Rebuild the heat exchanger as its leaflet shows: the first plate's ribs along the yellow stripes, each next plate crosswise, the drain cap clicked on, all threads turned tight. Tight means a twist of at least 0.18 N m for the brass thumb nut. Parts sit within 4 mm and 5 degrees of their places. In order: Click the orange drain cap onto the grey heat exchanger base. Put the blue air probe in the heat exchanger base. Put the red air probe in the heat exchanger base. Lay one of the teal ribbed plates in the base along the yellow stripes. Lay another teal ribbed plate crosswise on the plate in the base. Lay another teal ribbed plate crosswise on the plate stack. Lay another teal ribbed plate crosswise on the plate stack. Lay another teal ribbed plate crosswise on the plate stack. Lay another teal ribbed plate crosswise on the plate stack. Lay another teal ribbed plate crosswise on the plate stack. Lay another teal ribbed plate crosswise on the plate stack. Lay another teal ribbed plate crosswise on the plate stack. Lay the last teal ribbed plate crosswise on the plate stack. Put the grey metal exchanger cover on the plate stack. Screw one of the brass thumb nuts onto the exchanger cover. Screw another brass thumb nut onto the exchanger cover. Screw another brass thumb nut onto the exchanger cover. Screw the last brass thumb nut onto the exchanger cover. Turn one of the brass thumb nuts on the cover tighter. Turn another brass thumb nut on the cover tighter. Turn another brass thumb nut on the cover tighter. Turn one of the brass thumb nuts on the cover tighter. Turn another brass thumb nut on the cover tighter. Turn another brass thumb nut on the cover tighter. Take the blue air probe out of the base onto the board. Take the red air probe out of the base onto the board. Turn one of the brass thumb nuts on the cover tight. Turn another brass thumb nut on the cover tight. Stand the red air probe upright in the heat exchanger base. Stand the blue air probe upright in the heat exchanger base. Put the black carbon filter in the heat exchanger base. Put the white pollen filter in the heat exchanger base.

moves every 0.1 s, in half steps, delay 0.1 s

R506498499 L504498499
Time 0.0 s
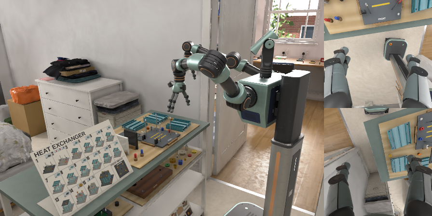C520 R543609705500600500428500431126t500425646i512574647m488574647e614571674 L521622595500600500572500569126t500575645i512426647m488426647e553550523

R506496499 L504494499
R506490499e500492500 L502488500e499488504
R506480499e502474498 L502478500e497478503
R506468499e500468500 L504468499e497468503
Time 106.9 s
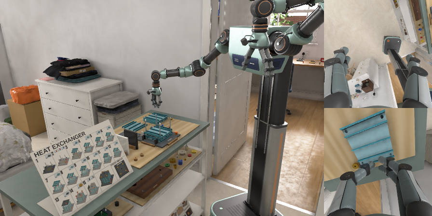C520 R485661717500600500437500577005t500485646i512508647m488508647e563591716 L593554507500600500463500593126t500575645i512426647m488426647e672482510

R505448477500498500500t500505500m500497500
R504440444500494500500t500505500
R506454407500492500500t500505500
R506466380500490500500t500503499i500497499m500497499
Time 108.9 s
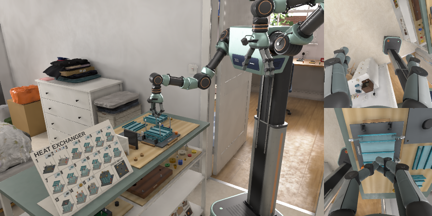C520 R488648629500600500418500557000t500494645i512503646m488503646e561601658 L594554507500600500463500593126t500575645i512426647m488426647e672483510

R502484511t500493503i500507503m500507502
R498462526t500465508i500529507m500529507
R496458556t500440503i500561503m500562503
R493470589t500439496i500560498m500561498
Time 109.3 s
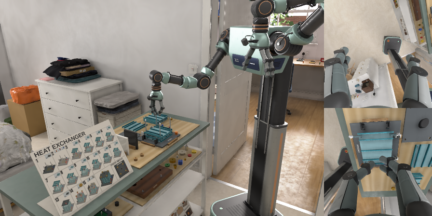C520 R487643632500600500418500557028t500474651i512519651m488519652e561601659 L594555507500600500463500593126t500575645i512426647m488426647e672483510

R490482610t500457490i500544493m500544493
R490486612t500478492i500527491m500527491
R491496598t500491495
R493512576t500496498m500508496
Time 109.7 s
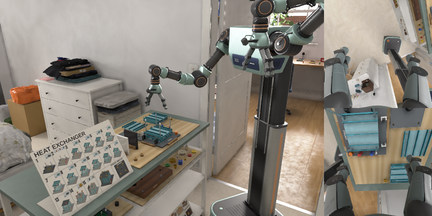C520 R485639654500600500418500557126t500421644i512574646m488575646e559602676 L594554507500600500463500593126t500575645i512426647m488426647e672483509

R498514547
R500506518
R502500502
hold
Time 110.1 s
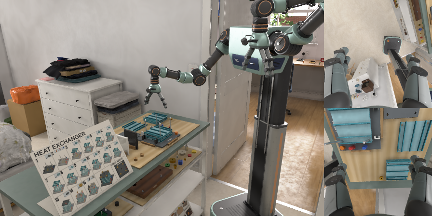C520 R484642663500600500418500557126t500418642i512579644m488580643e559601685 L593554507500600500463500593126t500575645i512426647m488426647e672483510

Rt500501500
hold
hold
R503500505
hold
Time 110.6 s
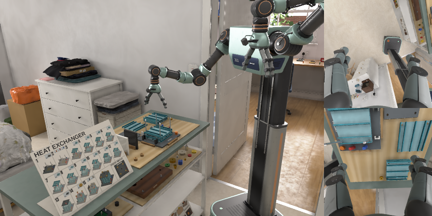C520 R484642663500600500418500557126t500419642i512579644m488580643e559601685 L594554507500600500463500593126t500575645i512426647m488426647e672483510

hold
hold
B504500506
B513502520
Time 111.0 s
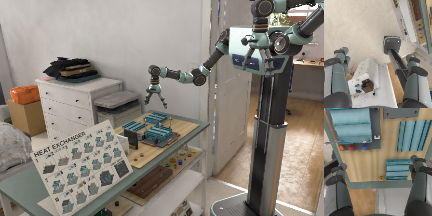C520 R484642663500600500418500557126t500419642i512579644m488580643e559601686 L594554507500600500463500593126t500575645i512426647m488426647e672483510

B525505538
B535507551
B541508560
B540508559
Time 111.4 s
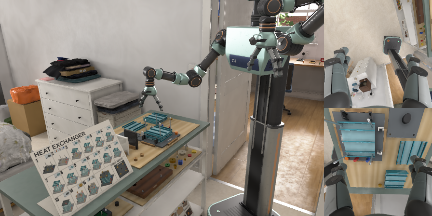C520 R474641643499600499413500549126t500419642i512579644m488580643e545601671 L599554499500600500454500589126t500575645i512426647m488426647e675482508

B534507551
B525505537
B512502519
hold
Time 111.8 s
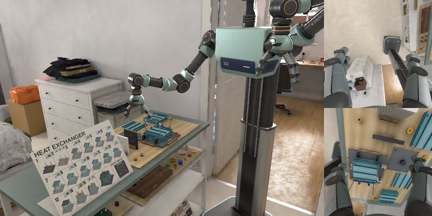C520 R459643605500600500406500535126t500419642i512579644m488580643e527601647 L604555481501600501441500581126t500575645i512426647m488426647e681483505

hold
hold
hold
hold
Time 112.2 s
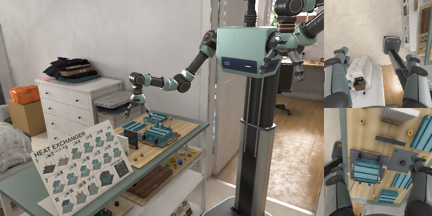C520 R461641606499600500406500534126t500419642i512579644m488580643e527601646 L607554484500600500441500580126t500575645i512426647m488426647e682483505

hold
hold
hold
hold
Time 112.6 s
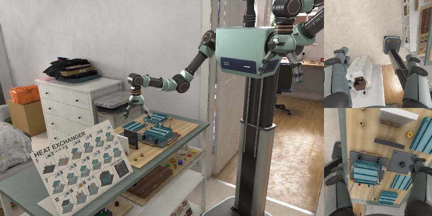C520 R460642604500600500406500534126t500419642i512579644m488580643e526601646 L605555482500600501440500580126t500575645i512426647m488426647e681482505

hold
R500506502e497506495 L500506502e492502500
R498520498e499520496 L498522498e494516501
R498532498e499532496 L500532498e496530501
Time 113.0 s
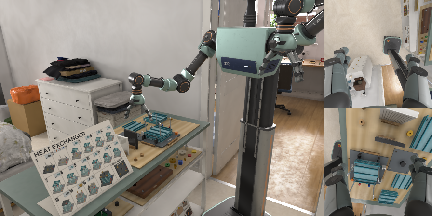C520 R460642605500600500406500534126t500419642i512579644m488580643e526602646 L606555483500600500441500580126t500575645i512426647m488426647e681483505

R500534500e498536498 L502534500e498534502
R503526503e500528500 L503526503e498526502
hold
hold
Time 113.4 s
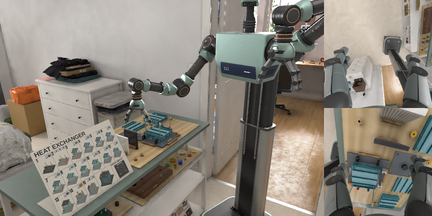C520 R460650604500600500406500534126t500419642i512579644m488580643e526609646 L606562482500600500441500580126t500575645i512426647m488426647e681490505

hold
L502500502
hold
R499492504
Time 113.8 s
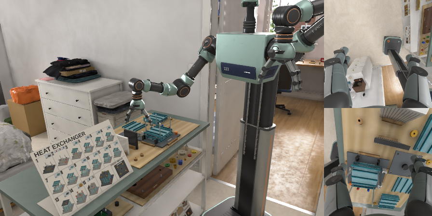C520 R460650605500600500406500534126t500419642i512579644m488580643e526609646 L606562483500600500441500580126t500575645i512426647m488426647e681490505

R497470522500502500500
R492452545500504500500
R484470581500506500500
R477496612500508500500
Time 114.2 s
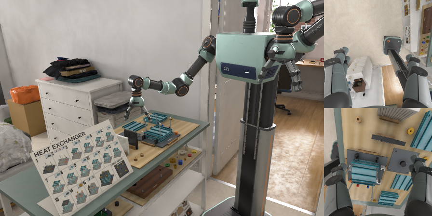C520 R459644609500600500406500535126t500419642i512579644m488580643e524607650 L606562482500600500441500580126t500575645i512426647m488426647e681490505

R475514622500510500500
R475520622500512500500
R475520622500512500500
R476520620500512500500
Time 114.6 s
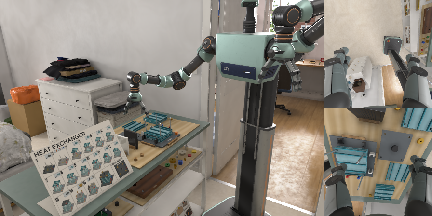C520 R454646634500600500409500542126t500419642i512579644m488580643e522601672 L606562483500600500441500580126t500575645i512426647m488426647e681490505

R476522616500512500500
R476528616500512500500
R480542610500510500500
R480560598500510500500
